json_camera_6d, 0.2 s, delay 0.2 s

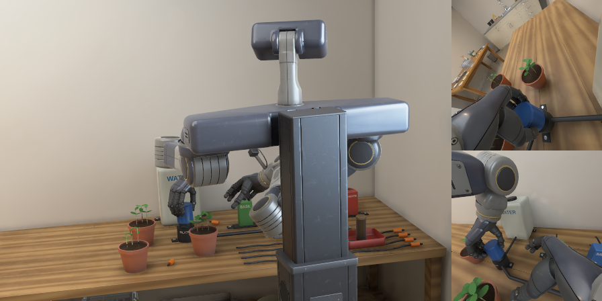R 20 167 2107, -67 74 3, -18 -20 96, 87, tips 15 -4 124, 24 98 125, 6 97 125, -10 40 66, -21 39 60. L -141 201 2145, 10 96 24, 83 -22 51, 47, tips 16 -17 124, 21 -78 126, 4 -79 125, -13 -71 121, -28 -73 109. Base. Camera 754, -5 -98 -21
{"right": {"position": [0.020, 0.167, 2.107], "rotation": [-0.717, -0.644, -0.268, -0.175, -0.205, 0.963], "gripper": 0.087, "thumb": [0.015, -0.004, 0.124], "index": [0.024, 0.098, 0.125], "middle": [0.006, 0.097, 0.125], "ring": [-0.010, 0.040, 0.066], "little": [-0.021, 0.039, 0.060]}, "left": {"position": [-0.141, 0.201, 2.145], "rotation": [-0.548, -0.150, 0.823, 0.830, -0.216, 0.514], "gripper": 0.047, "thumb": [0.016, -0.017, 0.124], "index": [0.021, -0.078, 0.126], "middle": [0.004, -0.079, 0.125], "ring": [-0.013, -0.071, 0.121], "little": [-0.028, -0.073, 0.109]}, "base": [0.000, 0.000, 0.000]}

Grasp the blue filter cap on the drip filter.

{"right": {"position": [0.020, 0.167, 2.108], "rotation": [-0.717, -0.644, -0.268, -0.176, -0.205, 0.963], "gripper": 0.087, "thumb": [0.015, -0.004, 0.124], "index": [0.024, 0.098, 0.125], "middle": [0.006, 0.098, 0.125], "ring": [-0.010, 0.040, 0.066], "little": [-0.022, 0.039, 0.060]}, "left": {"position": [-0.140, 0.211, 2.147], "rotation": [-0.541, -0.148, 0.828, 0.835, -0.218, 0.506], "gripper": 0.032, "thumb": [0.017, -0.050, 0.115], "index": [0.020, -0.061, 0.122], "middle": [0.004, -0.063, 0.121], "ring": [-0.013, -0.071, 0.121], "little": [-0.028, -0.073, 0.109]}, "base": [0.000, 0.000, 0.000]}
